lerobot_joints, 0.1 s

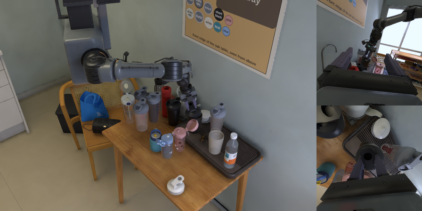R joints 93 19 -120 91 -57 -12 -108, 543 -103 220, 26 0 -97, 97 -1 26, 33. L joints -8 71 -67 131 44 24 -150, 310 146 353, 70 -69 18, -70 -71 1, 94. Torso joints 538. Base. Camera 87 -1533 1410, 14 77 -62, 98 -19 -2
{"right_j1.pos": 93.3, "right_j2.pos": 19.0, "right_j3.pos": -119.8, "right_j4.pos": 90.8, "right_j5.pos": -56.7, "right_j6.pos": -11.7, "right_j7.pos": -107.9, "right_grip.pos": 35, "left_j1.pos": -8.3, "left_j2.pos": 70.7, "left_j3.pos": -67.3, "left_j4.pos": 131.3, "left_j5.pos": 43.7, "left_j6.pos": 24.0, "left_j7.pos": -149.7, "left_grip.pos": 100, "t1.pos": 537.9, "forward.pos": 0.0, "left.pos": 0.0, "turn_left.pos": 0.0}

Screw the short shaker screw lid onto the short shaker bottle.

{"right_j1.pos": 93.0, "right_j2.pos": 18.6, "right_j3.pos": -119.9, "right_j4.pos": 89.5, "right_j5.pos": -56.3, "right_j6.pos": -11.4, "right_j7.pos": -108.6, "right_grip.pos": 25, "left_j1.pos": -8.2, "left_j2.pos": 70.7, "left_j3.pos": -67.3, "left_j4.pos": 131.3, "left_j5.pos": 43.6, "left_j6.pos": 24.0, "left_j7.pos": -149.7, "left_grip.pos": 100, "t1.pos": 537.9, "forward.pos": -0.2, "left.pos": 0.0, "turn_left.pos": 0.0}
